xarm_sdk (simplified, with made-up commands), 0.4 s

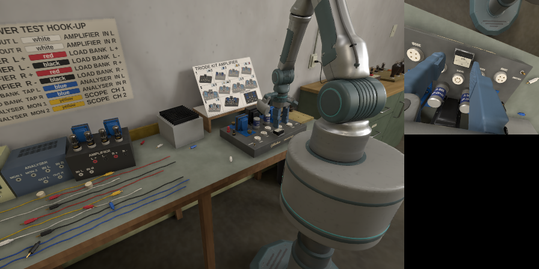R 328 -230 101, 0 0 -100, 27 96 0, 53. Base. Camera -43 697 589, 61 -62 -49, -74 -67 -7
arm.set_servo_cartesian([327.5, -230.3, 100.8, -179.8, 0.3, 164.6])
arm.set_gripper_position(497)
base.move(0.0, 0.0, 0.0)

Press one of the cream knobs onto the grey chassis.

arm.set_servo_cartesian([327.1, -230.8, 100.6, -179.9, 0.3, 164.6])
base.move(5.8, 16.3, 0.0)
